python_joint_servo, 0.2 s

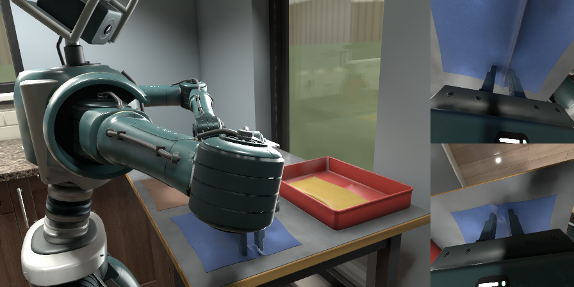R joints 83 75 -99 138 -103 81 -27, 295 -267 13, 0 0 -100, -100 -1 0, 26. L joints 87 0 -100 106 84 -81 18, 292 -79 13, 1 0 -100, -100 -2 -1, 26. Torso joints 420. Base. Camera 10 -812 406, 36 89 -27, 92 -39 -6
right.servo_j([1.451, 1.308, -1.736, 2.401, -1.801, 1.409, -0.470])
right.gripper.move(0.026)
left.servo_j([1.515, 0.000, -1.748, 1.856, 1.461, -1.418, 0.317])
left.gripper.move(0.026)
torso.move(0.420)
base.move(0.000, 0.000, 0.000)

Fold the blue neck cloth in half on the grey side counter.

right.servo_j([1.445, 1.306, -1.741, 2.391, -1.810, 1.400, -0.475])
right.gripper.move(0.022)
left.servo_j([1.512, -0.003, -1.756, 1.843, 1.454, -1.418, 0.310])
left.gripper.move(0.022)
